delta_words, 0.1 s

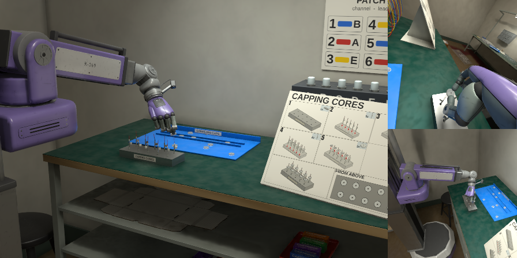R -72 448 1591, 22 97 2, 33 -6 -94, 0, tips 18 33 105, 19 61 104, 7 33 70, -8 29 64, -17 31 57. Base. Camera 1341, 0 26 97, 100 0 0

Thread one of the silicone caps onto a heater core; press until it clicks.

R right 1 down 4 away 1 tipaway 0t500504497i501494497m500500500r500500499l501500501 B500500500
